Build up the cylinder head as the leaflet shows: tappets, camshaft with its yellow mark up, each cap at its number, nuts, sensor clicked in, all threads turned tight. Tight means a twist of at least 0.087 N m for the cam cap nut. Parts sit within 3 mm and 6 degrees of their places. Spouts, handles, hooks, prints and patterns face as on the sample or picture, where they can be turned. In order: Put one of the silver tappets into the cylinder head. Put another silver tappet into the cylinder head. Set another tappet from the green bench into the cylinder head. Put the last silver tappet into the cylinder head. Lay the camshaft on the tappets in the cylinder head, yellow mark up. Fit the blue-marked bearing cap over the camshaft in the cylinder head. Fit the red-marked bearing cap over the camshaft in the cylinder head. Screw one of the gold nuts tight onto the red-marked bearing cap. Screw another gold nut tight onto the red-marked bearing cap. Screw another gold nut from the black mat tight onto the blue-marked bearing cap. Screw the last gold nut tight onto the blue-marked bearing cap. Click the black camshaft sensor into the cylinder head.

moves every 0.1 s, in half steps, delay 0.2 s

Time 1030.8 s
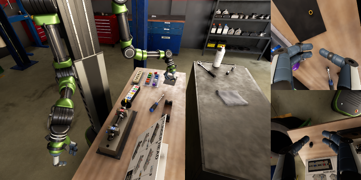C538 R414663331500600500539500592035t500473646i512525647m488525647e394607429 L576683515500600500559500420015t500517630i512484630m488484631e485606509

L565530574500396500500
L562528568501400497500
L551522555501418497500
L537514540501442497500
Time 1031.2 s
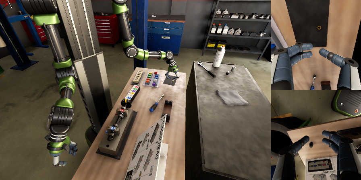C538 R414663331500600500539500592035t500473646i512525647m488525647e394607429 L585687525499600500591501458015t500517630i512484630m488484631e491605511

L521506522501466497500
hold
hold
L499498503
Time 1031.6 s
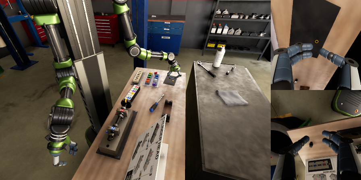C538 R414663331500600500539500592035t500473646i512525647m488525647e394607429 L590689530500600500598500482015t500517630i512484630m488484631e494605512

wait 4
L496500500
hold
hold
hold
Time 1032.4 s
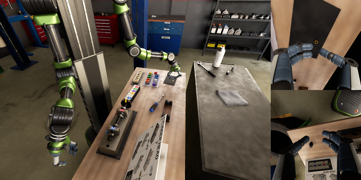C538 R414663331500600500539500592035t500473646i512525647m488525647e394607429 L590690530500600500598500483015t500517630i512484630m488484631e494605512

L496504501500516500500
L496510501500532500500
L496514501500546500500
L496516501500554500500
